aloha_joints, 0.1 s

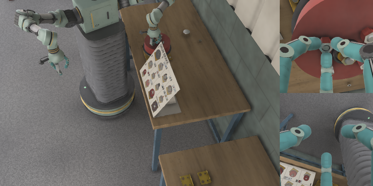R joints 153 54 -145 90 -94 112 5, 443 -429 323, 1 1 -100, -93 36 0, 50, tips 0 -33 147, 28 16 147, -28 17 146. L joints 121 53 -121 128 -109 99 -139, 371 282 150, -6 13 -99, -100 -5 6, 17, tips 0 16 147, 14 -9 147, -15 -8 147. Torso joints 336. Base. Camera 1621 -579 1518, -52 31 -80, 51 86 0
[2.118, 0.922, -2.117, 2.232, -1.894, 1.736, -2.432, 0.12, 0.000, 0.016, 0.147, 0.014, -0.009, 0.147, -0.015, -0.008, 0.147, 2.666, 0.934, -2.527, 1.567, -1.649, 1.952, 0.084, 0.35, 0.000, -0.033, 0.147, 0.028, 0.016, 0.147, -0.028, 0.017, 0.146, 0.336, 0.000, 0.000, 0.000]

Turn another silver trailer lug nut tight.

[2.110, 0.929, -2.069, 2.225, -1.899, 1.789, -2.048, 0.15, 0.000, 0.019, 0.146, 0.015, -0.009, 0.146, -0.017, -0.009, 0.147, 2.665, 0.934, -2.526, 1.567, -1.649, 1.952, 0.084, 0.35, 0.000, -0.034, 0.147, 0.029, 0.016, 0.147, -0.028, 0.017, 0.147, 0.336, 0.000, 0.000, 0.000]
